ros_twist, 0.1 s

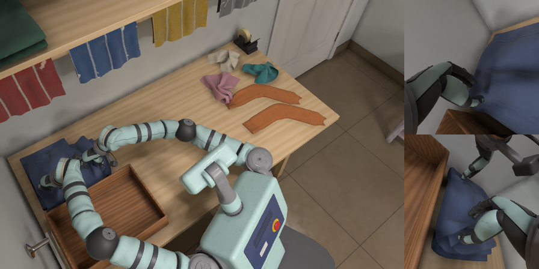R 714 92 898, 7 -2 -100, 79 61 4, 43, tips 13 13 104, 18 68 106, 4 70 105. L 773 237 896, 6 -2 -100, -84 -54 -4, 28, tips 13 -19 104, 18 -58 105, 4 -61 105. Base. Camera 45 431 2052, 28 -49 -83, -86 -51 2

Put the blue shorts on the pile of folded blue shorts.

right_twist: {linear: {x: -0.024, y: -0.074, z: 0.096}, angular: {x: 0.14, y: -0.05, z: -0.40}}
right_gripper: {position: 0.060}
right_thumb: {thumb_x: 0.000, thumb_y: 0.000, thumb_z: 0.000}
right_index: {index_x: 0.000, index_y: 0.000, index_z: 0.000}
right_middle: {middle_x: 0.000, middle_y: 0.000, middle_z: 0.000}
left_twist: {linear: {x: 0.005, y: -0.055, z: 0.099}, angular: {x: 0.12, y: -0.08, z: -0.17}}
left_gripper: {position: 0.056}
left_thumb: {thumb_x: 0.000, thumb_y: 0.060, thumb_z: 0.000}
left_index: {index_x: 0.000, index_y: -0.054, index_z: 0.001}
left_middle: {middle_x: 0.000, middle_y: -0.047, middle_z: 0.000}
cmd_vel: {linear: {x: 0.000, y: 0.000}, angular: {z: 0.00}}
